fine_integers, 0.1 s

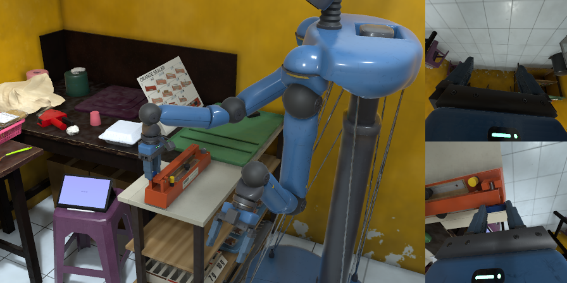R 569 216 124, 0 0 -100, 19 98 1, 42. L 227 544 118, 23 51 -83, -91 41 0, 94. Base. Camera 36 1485 932, 22 -87 -45, -97 -25 2
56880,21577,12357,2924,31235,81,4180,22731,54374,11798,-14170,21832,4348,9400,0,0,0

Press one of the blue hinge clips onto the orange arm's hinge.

56957,21517,12721,2933,31230,40,3181,22740,54362,11848,-14166,21827,4356,9400,-1,-14,-2
